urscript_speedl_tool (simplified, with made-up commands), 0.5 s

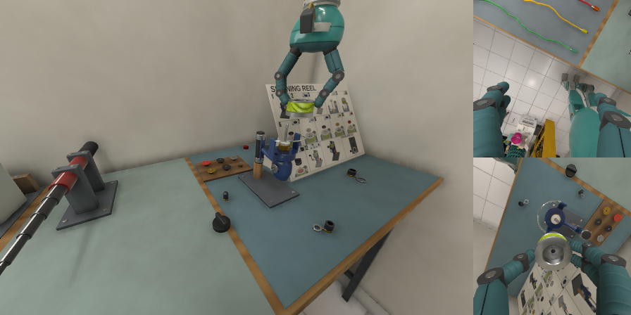R 143 34 364, -2 100 2, -86 -3 51, 50, tips 0 -33 145, 12 34 146, -12 34 146. L -369 -65 -211, 0 100 1, 62 0 78, 126, tips 0 75 145, 12 -74 147, -12 -74 147. Base. Head -46 26. Camera 272, 0 43 90, 100 0 0

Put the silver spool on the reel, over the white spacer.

right: speedl(in_tool([0.016, 0.025, 0.009, 0.00, 0.02, -0.09]), a=5)
right: rq_move(183)
right: set_thumb([0.000, 0.000, 0.000])
right: set_index([0.000, 0.000, 0.000])
right: set_middle([0.000, 0.000, 0.000])
left: speedl(in_tool([0.000, 0.000, 0.000, 0.00, 0.00, 0.00]), a=5)
left: rq_move(0)
left: set_thumb([0.000, 0.000, 0.000])
left: set_index([0.000, 0.000, 0.000])
left: set_middle([0.000, 0.000, 0.000])
set_base([0.000, 0.000, 0.000])
set_head([0.00, 0.00])
